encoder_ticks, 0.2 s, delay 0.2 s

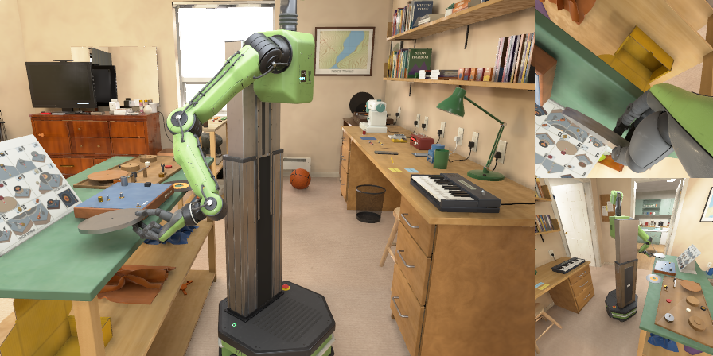R joints -35 44 78 -102 -35, -31 -601 77, -72 -61 33, -22 -24 -94, 10, tips 16 35 124, 25 59 125, 5 60 125, -10 43 55. Torso joints 795. Base. Camera 877 -1139 475, -61 75 -27, 78 63 0
1655,2549,2934,887,1652,10,16,35,124,25,59,125,5,60,125,-10,43,55,795,0,0,2048

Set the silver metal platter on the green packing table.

1740,2507,2818,898,1626,0,17,57,115,23,48,123,5,49,120,-10,43,55,795,0,0,2048
